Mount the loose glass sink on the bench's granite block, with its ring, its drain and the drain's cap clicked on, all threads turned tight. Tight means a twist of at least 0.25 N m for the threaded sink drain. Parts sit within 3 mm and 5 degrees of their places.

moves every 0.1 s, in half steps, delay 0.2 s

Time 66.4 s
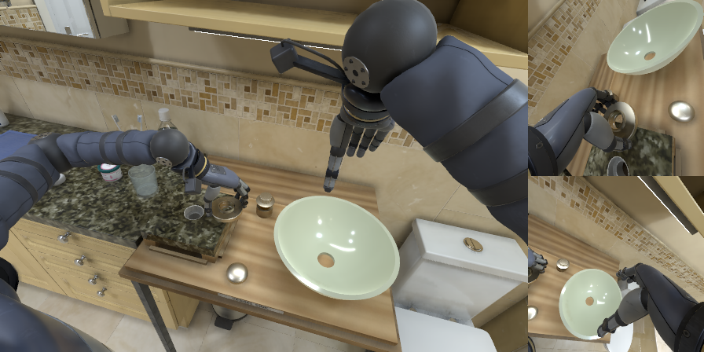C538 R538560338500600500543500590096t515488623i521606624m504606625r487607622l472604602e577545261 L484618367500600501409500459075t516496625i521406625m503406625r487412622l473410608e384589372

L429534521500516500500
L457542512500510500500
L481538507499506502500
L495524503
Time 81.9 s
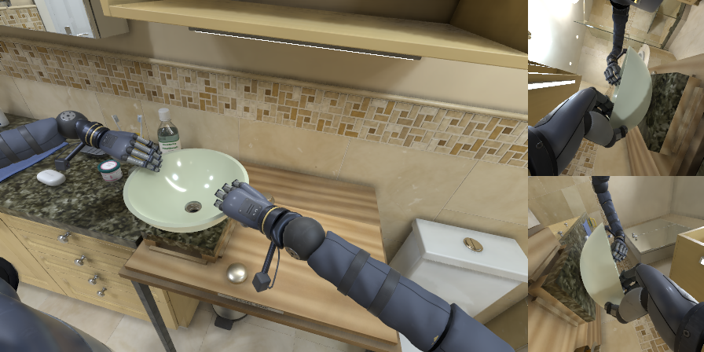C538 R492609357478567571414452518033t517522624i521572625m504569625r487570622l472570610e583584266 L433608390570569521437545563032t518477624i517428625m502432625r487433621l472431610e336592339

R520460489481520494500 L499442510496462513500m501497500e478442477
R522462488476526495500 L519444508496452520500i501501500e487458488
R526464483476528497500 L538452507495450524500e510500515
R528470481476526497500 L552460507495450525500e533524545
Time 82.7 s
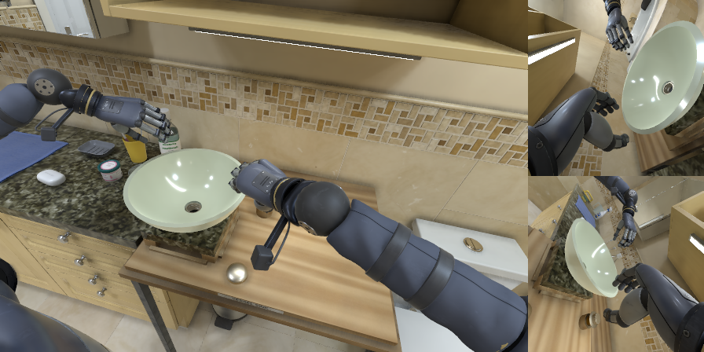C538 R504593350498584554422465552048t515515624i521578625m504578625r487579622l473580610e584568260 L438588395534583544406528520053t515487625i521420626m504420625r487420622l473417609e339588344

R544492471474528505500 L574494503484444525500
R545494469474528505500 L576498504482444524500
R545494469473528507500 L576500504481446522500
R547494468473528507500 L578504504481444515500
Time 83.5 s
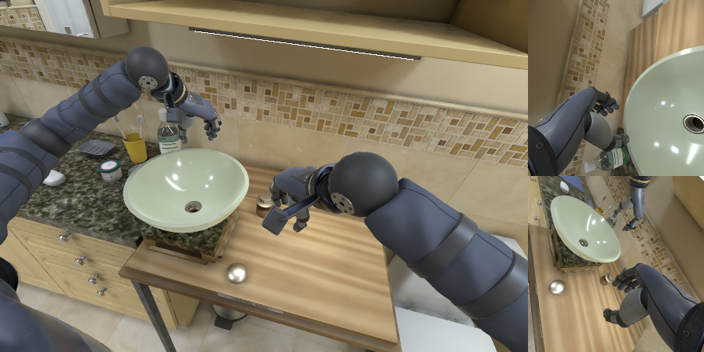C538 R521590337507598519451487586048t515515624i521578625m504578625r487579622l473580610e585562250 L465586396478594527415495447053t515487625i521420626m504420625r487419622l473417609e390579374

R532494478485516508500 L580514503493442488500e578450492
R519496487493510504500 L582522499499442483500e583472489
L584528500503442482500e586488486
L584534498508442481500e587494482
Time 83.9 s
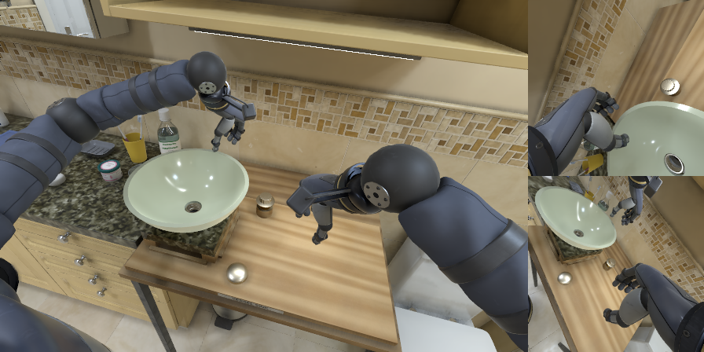C538 R531588329501600502468498595048t515515624i521578625m504578625r487579622l473580610e585562244 L485589396474596503449489415053t515487625i521420626m504420625r487419622l473417609e409568373

L581542493510442482500e585486475
L575550493511442484500e582482468
L569560493509442484500e585506467
L552570493506444485500e577532471
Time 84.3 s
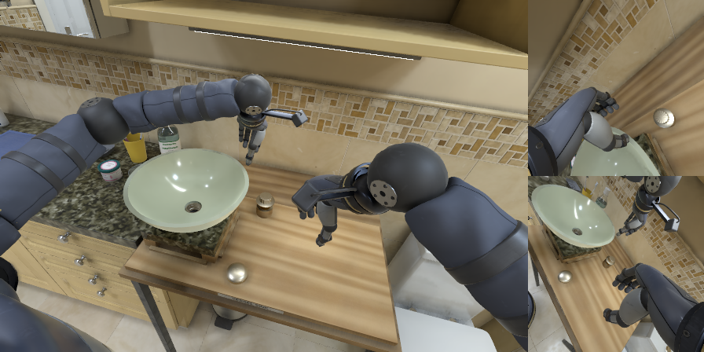C538 R532588329500600501470499595048t515515624i521578625m504578625r487579622l473580610e585562243 L503597395486599499488497401053t515487625i521420626m504420625r487419622l473417609e427565369

L531580493504448487500e559540478
L512574495503458488500e533530487
L499558496500472492500e512520495
L495534496499486496500
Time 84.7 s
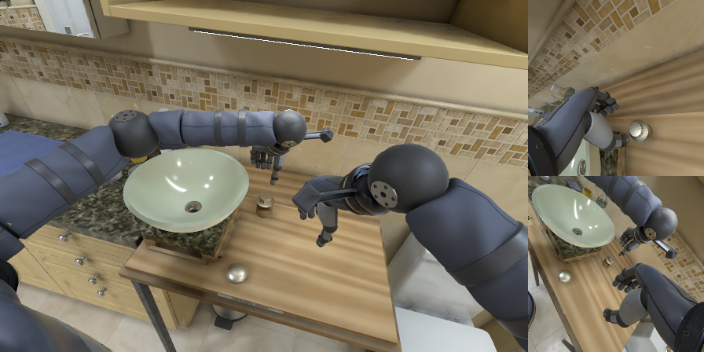C538 R532588329500600501470499595048t515515624i521578625m504578625r487579622l473580610e585562243 L515611393496600500529501404053t515487625i521420626m504420625r487419622l473417609e443569363

L496514499
hold
hold
hold
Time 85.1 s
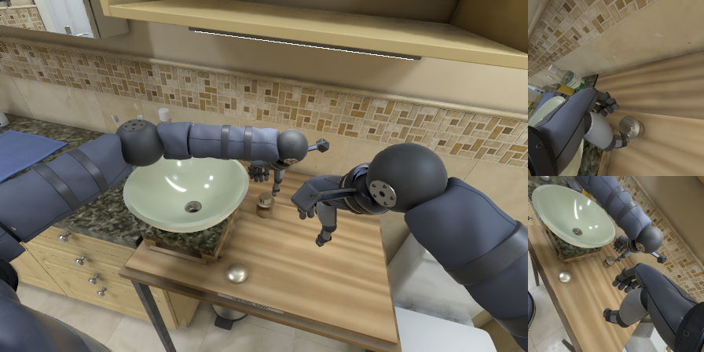C538 R532588329500600501470499595048t515515624i521578625m504578625r487579622l473580610e585562243 L515620393500600500541500409053t515487625i521420626m504420625r487419622l473417609e445572362

Lt500501500i500498500
Lt500507501i501491501m500495501r500508498l500503500
Lt500516500i502485501m501486501r501527485l503522497
Lt500521499i503480499m502479501r502539461l505538481
Lt500518497i502487498m502480499r503529454l505537461
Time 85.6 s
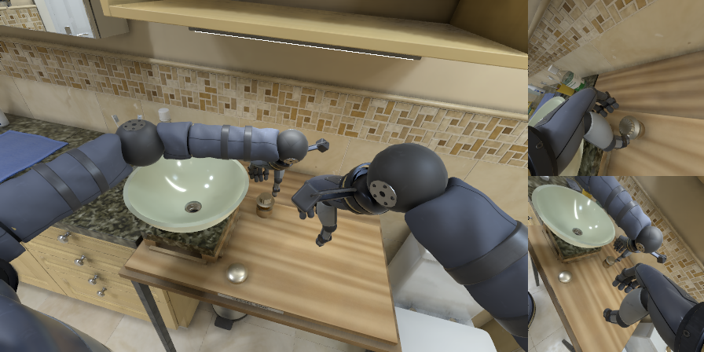C538 R532588329500600501470499595048t515515624i521578625m504578625r487579622l473580610e585562243 L515620393500600500541500409057t515489625i521416626m504418625r487421621l473418609e445572363

Lt500510498i501491498r502512467l504520459
Ll501505472
Ll500500489
Lt500497501i500503501m500502500r500499495l500499496
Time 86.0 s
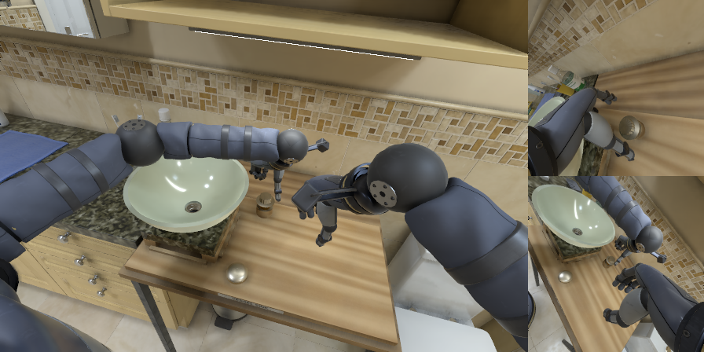C538 R532588329500600501470499595048t515515624i521578625m504578625r487579622l473580610e585562243 L515620393500600500541500409096t515512623i524395625m506394625r490461572l479462567e445572363

L498510499t500489501i500513501m500510500l500499498
L495522496t500488501i500514501m500512500
L493530496t500488500i500511500m500512500
L492530498t500489500i500511500m500512500
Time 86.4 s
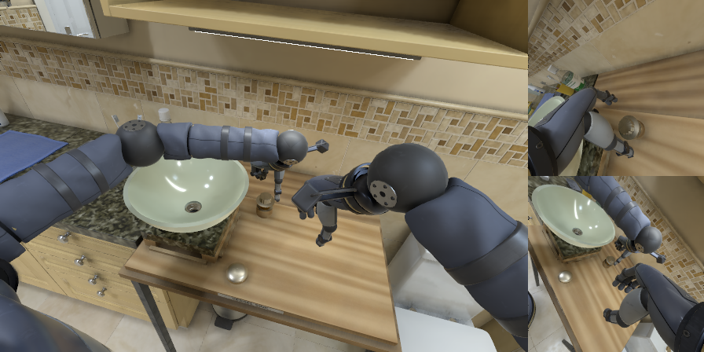C538 R532588329500600501470499595048t515515624i521578625m504578625r487579622l473580610e585562243 L515621393500600500541500409088t515505625i524404626m506400625r490460567l479461560e445572363

L492528498t500487500i500511500m500512500
L494524498t500493500i500504500m500506500
L499522498t500495500i500503500m500505500
L500522500t500496500i500503500
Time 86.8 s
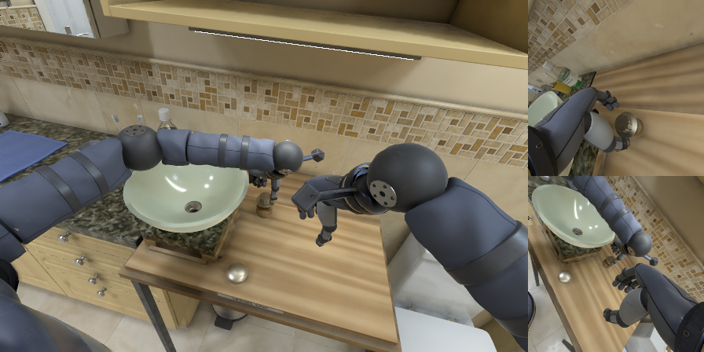C538 R532588329500600501470499595048t515515624i521578625m504578625r487579622l473580610e585562243 L513627392500600500541500409062t515492624i524416626m506414625r490460566l479461559e443576364

L500516500t500501500i500501500m500501500
Lt500494500i500503500m500503500
Lt501500500i500500499m500501500
Lt501500500
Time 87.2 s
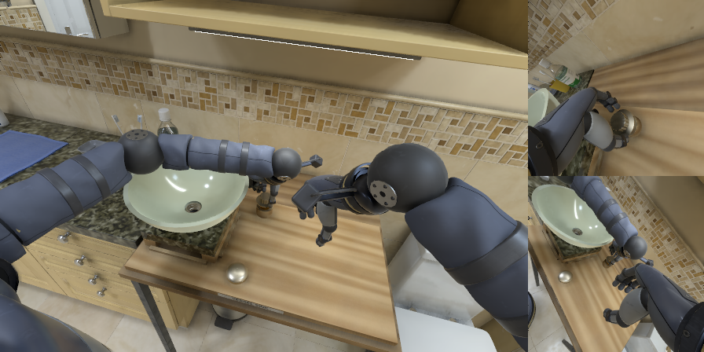C538 R532588329500600501470499595048t515515624i521578625m504578625r487579622l473580610e585562243 L513631392500600500541500409053t515487624i524420626m506418625r490460566l479461559e443579364

Lt500499500i500502500m500502500
Lt499496500i500504501m500505500
Li500504500
Lt500496500i500505500m500505500
Lt500496500i500505500m500505500
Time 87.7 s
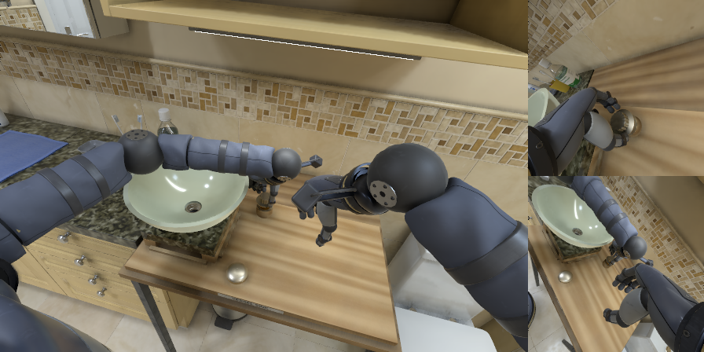C538 R532588329500600501470499595048t515515624i521578625m504578625r487579622l473580610e585562243 L513631392500600500541500409047t515484624i524422625m506422625r490460566l479461559e443579364

Lt500496500i500505500m500505500
Lt500496500i500505500m500505500
Lt500496500i500505500m500505500
Lt500501500i500501500m500502500
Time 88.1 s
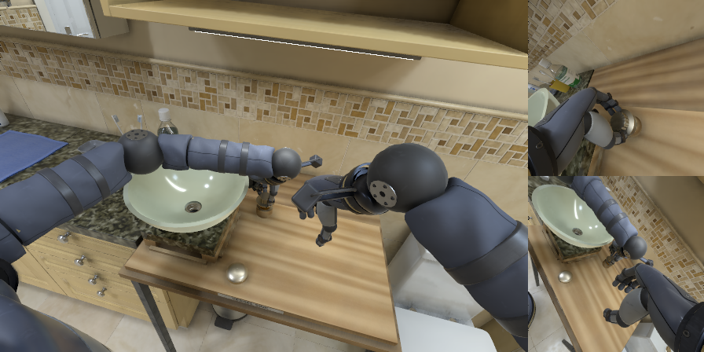C538 R532588329500600501470499595048t515515624i521578625m504578625r487579622l473580610e585562243 L513631392500600500541500409036t515479625i524428625m506428625r490460566l479461559e443579364

Lt501488497i499505498m500505498r500500499
Lt503470491i498513496m500512495r500500497l500500497
Lt505457481i498520493m500519491
L500498500t505458481i498521493m500520491r500500497l501500497
L500484500t505458482i497522493m499521491r500500497l501499498
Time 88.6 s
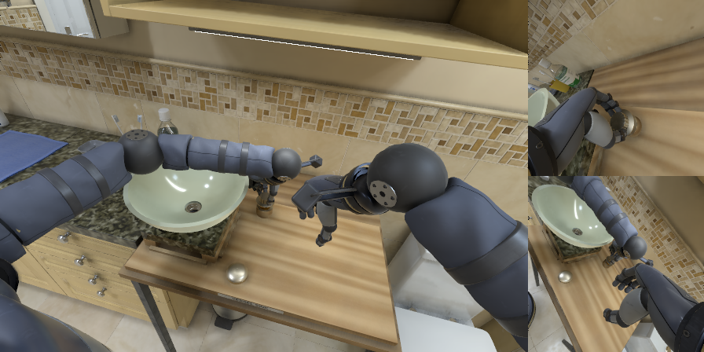C538 R532588329500600501470499595048t515515624i521578625m504578625r487579622l473580610e585562243 L513631392500600500541500409030t515476624i523431625m506431625r490460564l479461558e443579364

L500462500r500500497l501499498
L500444500500498500500t505459481r500500497l500500498e499464498
L500436500i497522492r500500497l500500498
L502424499502494501500
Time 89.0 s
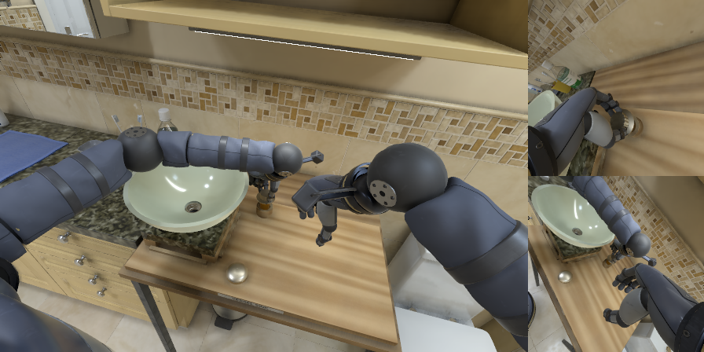C538 R532588329500600501470499595048t515515624i521578625m504578625r487579622l473580610e585562243 L513627392500600500541500409029t515475624i524432625m505432625r491460561l479460555e443577364

L506410500502490501500t504459481r499499498l500499498
L501400498504488501500e516440480
L493394494505488504500e509426476
L474396488507488504500r500499499l500499499e494428484
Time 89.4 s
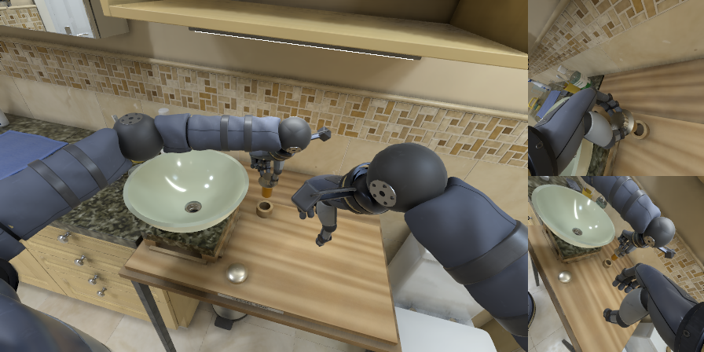C538 R532588329500600501470499595048t515515624i521578625m504578625r487579622l473580610e585562243 L514610392500600501546501411029t515475624i524432625m505431625r490460558l479459552e445568362

L458402481507488504500e476430491
L436420477505488504500e451420496
L418438474503488503500r500499499e430414498
L403464467502488501500e413426504
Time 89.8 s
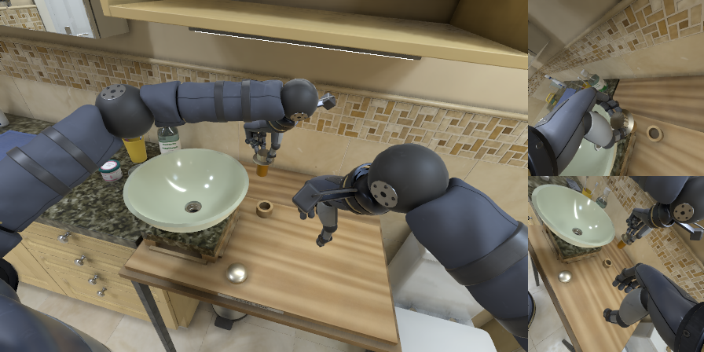C538 R532588329500600501470499595048t515515624i521578625m504578625r487579622l473580610e585562243 L509591390497600505553506415029t515475624i524432625m505431625r490459557l478458551e444553359

L398486466498488499500e407436504
L398510466496490499500e407442497
L399526468494490498500e409446490
L405544468493490496500e418452482
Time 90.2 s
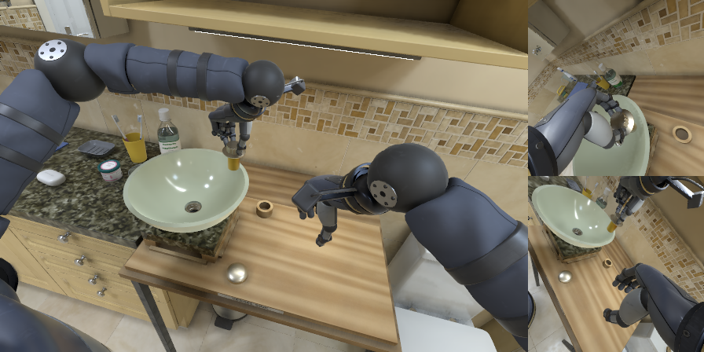C538 R532588329500600501470499595048t515515624i521578625m504578625r487579622l473580610e585562243 L488583383496600506560507421029t515475624i524432625m505431625r490458556l478458551e427537359

L413558470491488495500e430458477
L428570475493488496500e451480490
L447578482494490498500e471506508
L470574489496494499500
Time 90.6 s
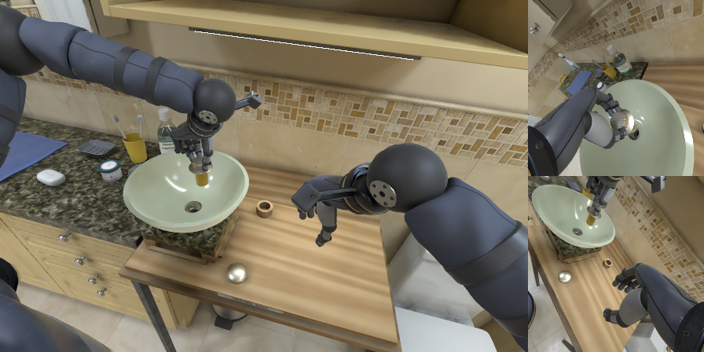C538 R532588329500600501470499595048t515515624i521578625m504578625r487579622l473580610e585562243 L468593376499600502567502425029t515475624i524432625m505431625r490458556l478458551e409527356

L488560497498496499500
L498534499
L499512498
L499500498
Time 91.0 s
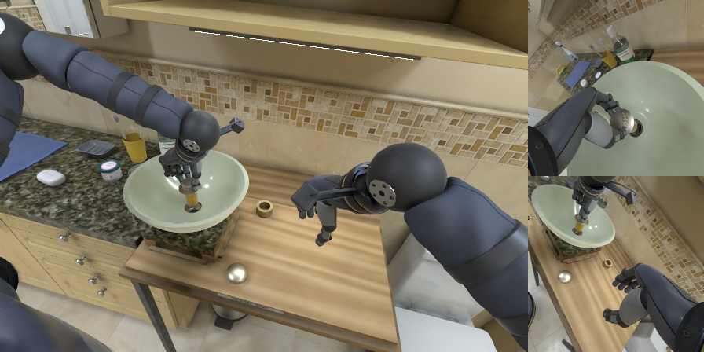C538 R532588329500600501470499595048t515515624i521578625m504578625r487579622l473580610e585562243 L463608374501600500570500428029t515475624i524432625m505431625r490458556l478458551e406530358

hold
hold
L502500501
L502502501
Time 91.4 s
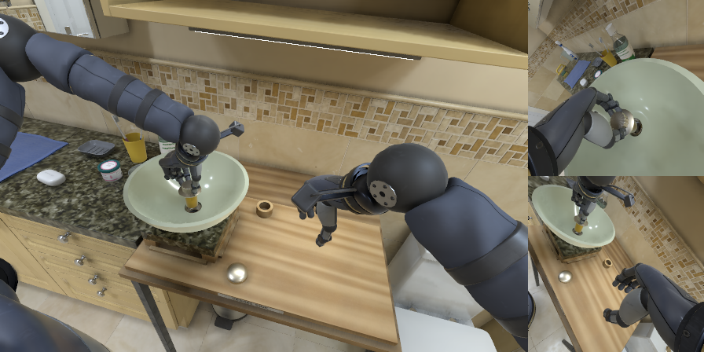C538 R532588329500600501470499595048t515515624i521578625m504578625r487579622l473580610e585562243 L463608374500600500570500428029t515475624i524432625m505431625r490458556l478458551e406531359

L502512499
L501522498
L500528500
L500530500
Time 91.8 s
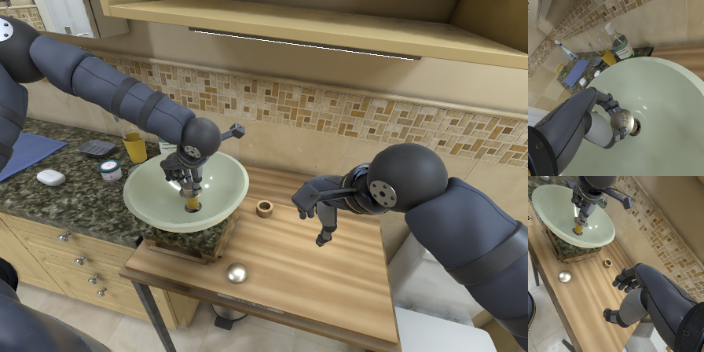C538 R532588329500600501470499595048t515515624i521578625m504578625r487579622l473580610e585562243 L463610374500600500570500428029t515475624i524432625m505431625r490458556l478458551e407531359

L500530500
L500530500502500499500
L499530498
L499528498500500500500
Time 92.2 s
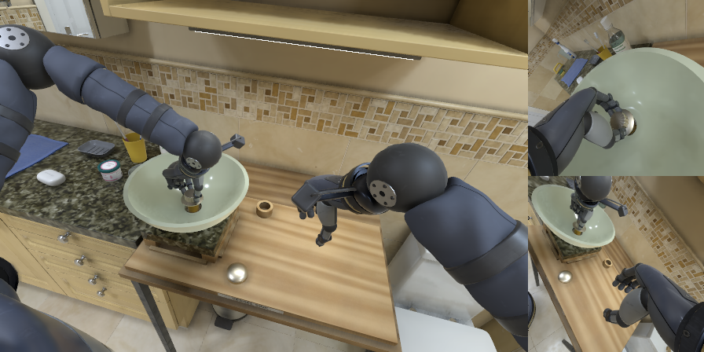C538 R532588329500600501470499595048t515515624i521578625m504578625r487579622l473580610e585562243 L463616374500600500570500428029t515475624i524432625m505431625r490458556l478458551e409534361

L500518500e510504501
L500508500
hold
hold
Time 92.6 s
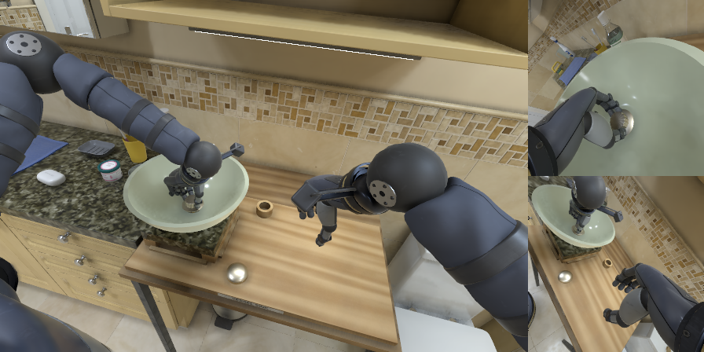C538 R532588329500600501470499595048t515515624i521578625m504578625r487579622l473580610e585562243 L463622374501600501570500428029t515475624i524432625m505431625r490458556l478458551e410536362

L500504500498516499500t504463485i497521493m500520491r500499500
L500504500498536499500t502482495i498510498m500509497
L500504500500568500500t500499500i500501500m500501500r500501500
L500506500500596500500t500499500i500501500r500501500e423498500
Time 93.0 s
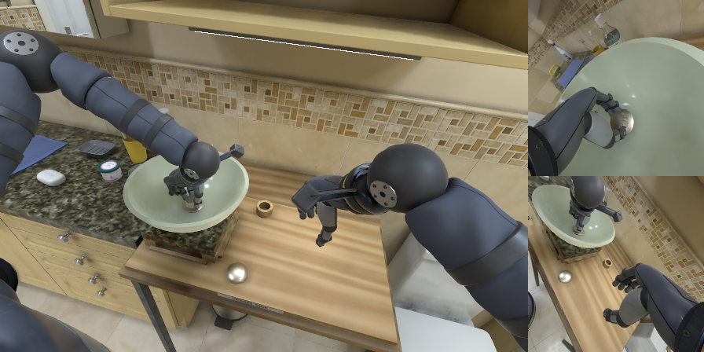C538 R532588329500600501470499595048t515515624i521578625m504578625r487579622l473580610e585562243 L463622374501600501564500423029t515475624i524432625m505431625r490458556l478458551e410536362

L501506498498612499500i500501500m500501500
L499504498498616499500t500491499i499503500m501502500r500501509l501503508e376538505
L499502498500616500500t501482496i499507498m501506498r500501507l501502506
L499504498501612498500t502473492i498513496m501512496r500500503l500501502
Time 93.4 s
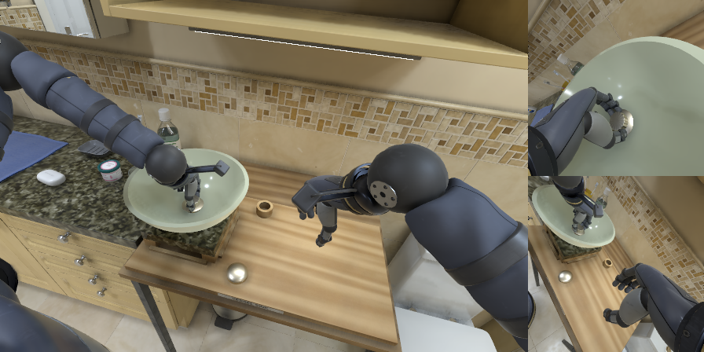C538 R532588329500600501470499595048t515515624i521578625m504578625r487579622l473580610e585562243 L463622374501600500501500400032t515478624i524431626m505430625r490459557l478458551e395536362

L498504499501602498500t502469490i498515496m500514495r500500497
L498502499500590500500t502470490i498514496l500500498
L498504499500582500500t502471491r500500497l501499498e453518484
L500504500498576499500t502473492i498513497m500513496r500500497l501499498
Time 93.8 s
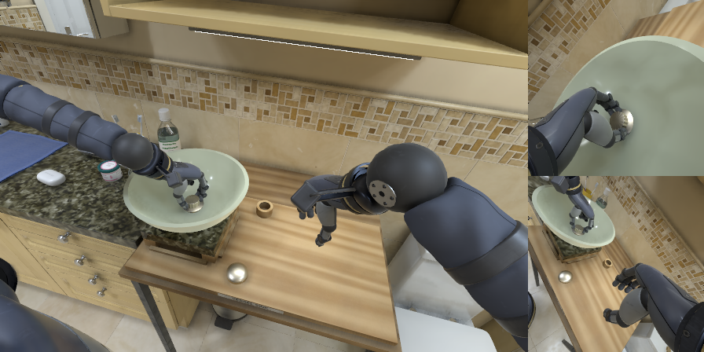C538 R532588329500600501470499595048t515515624i521578625m504578625r487579622l473580610e585562243 L463622374500600499432500427030t515475624i524431625m506430625r490459561l478460555e371546361

L500502500498570499500t502475492i498512497m500512496l500499498e474540503
L500502500501568498500t502476493i498511497m500511497r499499498l500499498e478566512
L500502500499570498500t502478494i498510498m500510497e484580518
L500502500498576499500t501479494l500499499e501580523
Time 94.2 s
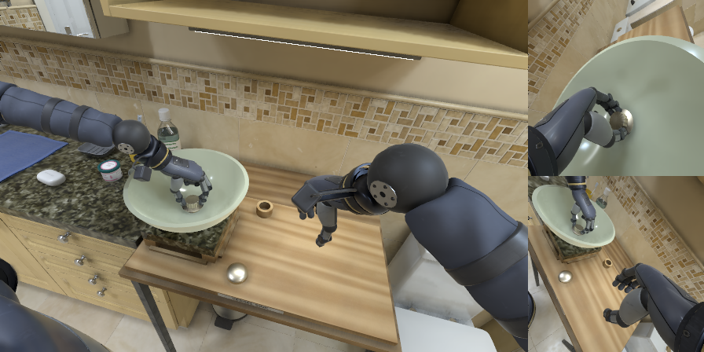C538 R532588329500600501470499595048t515515624i521578625m504578625r487579622l473580610e585562243 L463622374499600499404499472030t515475624i524431625m505430625r490459558l479459553e364551359

L500502500500580500500t501480495i499509498m501509497r500499499e517576526
L500504500500590500500t501481495l500500499
L500504500498602499500t501482496m500508498r500499499
L500504500498610499500i498508498r500499499
